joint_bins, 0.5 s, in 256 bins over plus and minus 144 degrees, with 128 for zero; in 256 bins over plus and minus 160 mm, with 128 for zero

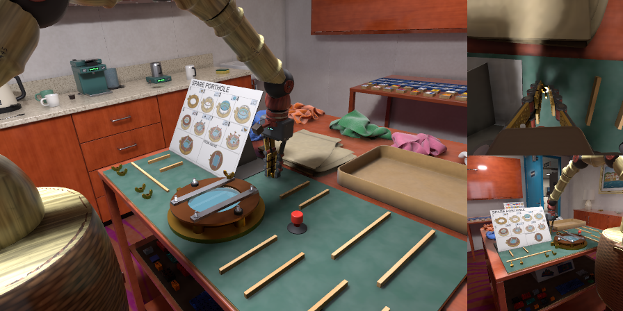R joints -3 43 29 64 8 44 -8, 729 71 37, -1 10 -99, 10 -99 -10, 15. Torso joints 258. Base. Camera 109 -586 487, 53 75 -40, 79 -61 -8

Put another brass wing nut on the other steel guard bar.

128 127 128 129 128 129 128 0 128 128 128 128
